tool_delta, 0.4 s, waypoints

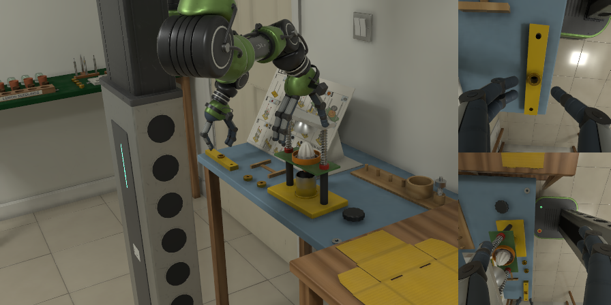R 147 450 1263, 0 100 0, -82 0 -58, 126, tips 0 -74 146, 12 74 147, -12 73 147. L -75 666 1769, 0 100 0, -88 0 -47, 49, tips 0 33 145, 12 -32 146, -12 -32 146. Base. Camera 732, -2 37 93, 100 7 0

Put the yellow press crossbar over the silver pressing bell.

R500501500498500500500t500500500i500501500m500500500 L501499527500500502499t500500501i500500500m500500500 B500500500
